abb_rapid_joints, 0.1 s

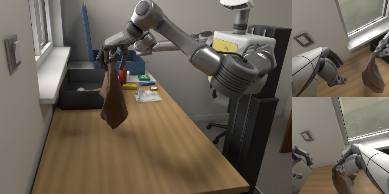R joints 70 42 -53 117 38 -69 120, 682 39 321, 19 75 -63, 97 -24 0, 0, tips 18 46 134, 28 55 136, 7 51 134, -11 47 60. L joints 73 60 -43 110 70 -83 64, 694 191 331, 0 -22 -98, -100 4 -1, 39, tips 14 -23 135, 26 -79 136, 7 -78 136, -11 -44 71. Torso joints 642. Base. Camera 791 1065 551, -24 -90 -36, -97 23 5
T_ROB_R: MoveAbsJ [69.9,41.9,-52.7,117.2,38.3,-69.4,119.7], vmax, fine, tool0;
T_ROB_R: g_MoveTo 0.0;
T_ROB_R: Set_thumb [17.8,46.3,134.4];
T_ROB_R: Set_index [27.7,54.7,135.9];
T_ROB_R: Set_middle [6.8,51.0,134.4];
T_ROB_R: Set_ring [-10.6,46.8,60.3];
T_ROB_L: MoveAbsJ [72.7,60.1,-42.9,110.1,69.7,-83.4,63.9], vmax, fine, tool0;
T_ROB_L: g_MoveTo 38.9;
T_ROB_L: Set_thumb [14.1,-23.4,134.6];
T_ROB_L: Set_index [25.5,-78.6,135.6];
T_ROB_L: Set_middle [6.9,-78.4,135.6];
T_ROB_L: Set_ring [-10.6,-43.6,71.2];
Set_torso [641.9];
Set_base [0.0,0.0,0.0];

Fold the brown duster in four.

T_ROB_R: MoveAbsJ [73.6,43.2,-53.0,116.2,44.2,-71.2,115.5], vmax, fine, tool0;
T_ROB_R: g_MoveTo 0.2;
T_ROB_R: Set_thumb [20.8,74.2,121.3];
T_ROB_R: Set_index [20.8,38.3,128.6];
T_ROB_R: Set_middle [4.9,39.6,127.4];
T_ROB_R: Set_ring [-10.6,46.3,60.2];
T_ROB_L: MoveAbsJ [68.3,63.0,-39.4,111.2,71.8,-79.5,64.4], vmax, fine, tool0;
T_ROB_L: g_MoveTo 40.8;
T_ROB_L: Set_thumb [14.4,-22.7,134.7];
T_ROB_L: Set_index [25.5,-79.2,135.6];
T_ROB_L: Set_middle [6.9,-79.0,135.6];
T_ROB_L: Set_ring [-10.6,-43.2,70.9];
